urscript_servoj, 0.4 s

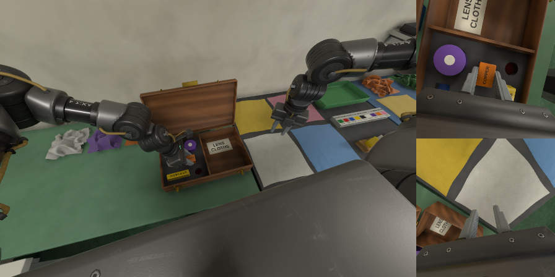R joints 122 64 -129 132 -74 4 15, 374 -409 146, 0 0 -100, -67 -75 0, 32. L joints 95 11 -117 118 -40 -11 -82, 393 -22 70, -2 -42 -91, -100 4 0, 31. Torso joints 727. Base. Camera 118 -21 611, 54 -17 -83, -29 -96 0
servoj([2.1306, 1.1209, -2.2541, 2.2973, -1.2897, 0.0669, 0.2612]) # right
rq_move(181) # right
servoj([1.6592, 0.1853, -2.0383, 2.0519, -0.6942, -0.1989, -1.4365]) # left
rq_move(183) # left
set_torso([0.727])
set_base([0.000, 0.000, 0.0000])

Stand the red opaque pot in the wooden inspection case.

servoj([1.6663, 0.1884, -2.0351, 2.0582, -0.6971, -0.1950, -1.4311]) # left
rq_move(155) # left
set_base([0.000, 0.000, 0.0006])
